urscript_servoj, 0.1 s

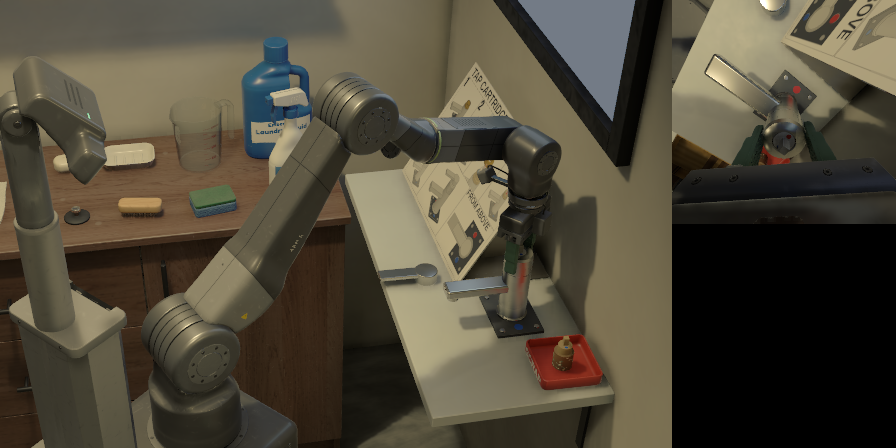R joints 18 51 56 0 73 71, 646 -255 996, 0 0 -100, 100 3 0, 51. Torso joints 488. Base. Camera -775 -910 2183, 65 49 -59, 61 -79 1
servoj([0.3067, 0.8981, 0.9748, -0.0039, 1.2687, 1.2354])
rq_move(137)
set_torso([0.488])
set_base([0.000, 0.000, 0.0000])

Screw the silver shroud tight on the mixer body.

servoj([0.3101, 0.8980, 0.9731, 0.0056, 1.2688, 1.6828])
rq_move(159)
set_base([0.000, 0.000, -0.0001])
